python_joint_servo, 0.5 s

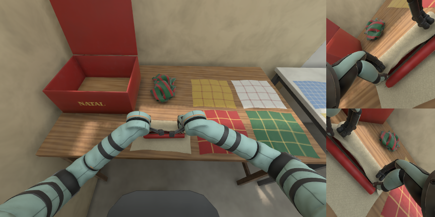R joints 38 32 -50 114 51 -105 92, 437 -85 845, -7 -1 -100, 99 11 -7, 12, tips 13 27 105, 18 52 105, 4 52 105. L joints 29 18 -40 111 42 -115 89, 439 71 843, -6 0 -100, -100 -1 6, 13, tips 13 -26 104, 18 -52 105, 4 -52 105. Torso joints 274. Base. Head 0 46. Camera 121 0 1396, 63 0 -78, 0 -100 0
right.servo_j([0.655, 0.565, -0.867, 1.991, 0.893, -1.841, 1.611])
right.gripper.move(0.012)
right.move_thumb(0.013, 0.027, 0.105)
right.move_index(0.018, 0.052, 0.105)
right.move_middle(0.004, 0.052, 0.105)
left.servo_j([0.511, 0.321, -0.691, 1.943, 0.739, -2.011, 1.552])
left.gripper.move(0.013)
left.move_thumb(0.013, -0.026, 0.104)
left.move_index(0.018, -0.052, 0.105)
left.move_middle(0.004, -0.052, 0.105)
torso.move(0.274)
base.move(0.000, 0.000, 0.000)
head.move(-0.001, 0.798)

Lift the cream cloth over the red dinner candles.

right.servo_j([0.640, 0.566, -0.895, 1.973, 0.765, -1.760, 1.599])
right.gripper.move(0.013)
right.move_thumb(0.013, 0.026, 0.105)
left.servo_j([0.511, 0.346, -0.744, 1.934, 0.649, -1.931, 1.575])
left.move_index(0.018, -0.053, 0.105)
